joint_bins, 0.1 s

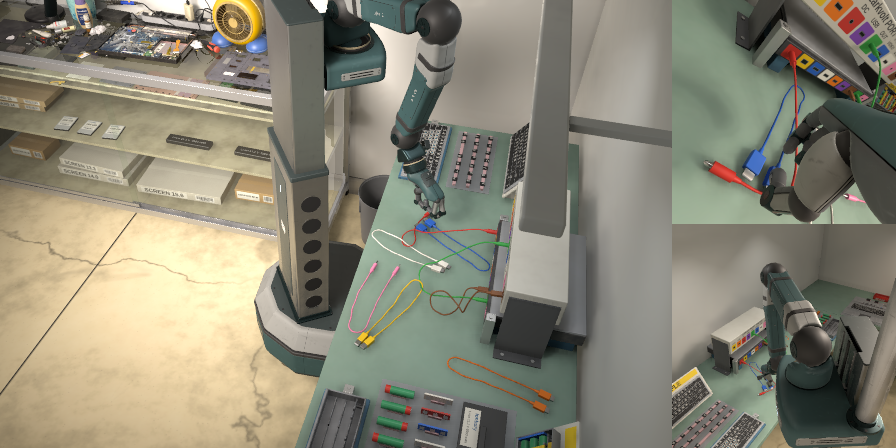R joints 73 69 129 -53 -4, 176 -345 46, -5 2 -100, 34 -94 -3, 12, tips 18 28 106, 17 66 108, 6 43 74. Torso joints 858. Base. Camera -495 -1496 1255, 24 68 -69, 95 -33 0

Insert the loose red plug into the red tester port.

128 133 130 117 114 31 128 128 128 128 128 128 128 128 128 128 128 128 128
